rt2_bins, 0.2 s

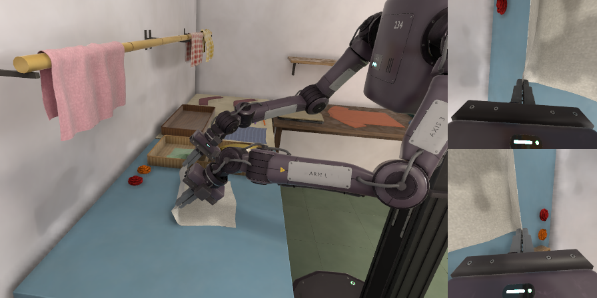R 681 -93 74, 64 22 -73, 73 9 67, 2. L 651 145 74, 68 -6 -73, -73 -9 -67, 2. Base. Camera 507 818 547, 4 -91 -40, -100 -7 6

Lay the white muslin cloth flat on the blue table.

0 118 127 124 128 128 128 255 118 127 124 128 128 128 255 128 128 128
